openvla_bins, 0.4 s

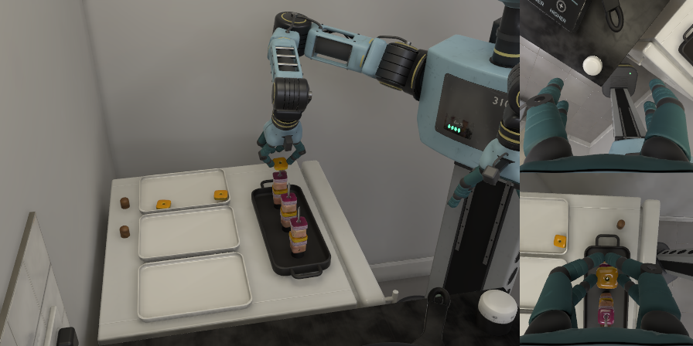R 44 -42 1295, -8 54 84, 97 -14 18, 0, tips 19 -10 128, 19 6 126, -19 23 131, -19 -21 131. L 386 64 887, 1 83 56, -71 -38 59, 112, tips 19 66 131, 19 -66 131, -19 -66 131, -19 66 131. Base. Camera 837, -1 -83 -56

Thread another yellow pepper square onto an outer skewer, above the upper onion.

128 124 125 128 128 128 48 128 118 130 128 140 131 128 139 131 128 117 131 128 128 128 128 128 128 255 128 128 128 128 128 128 128 128 128 128 128 128 128 128 128
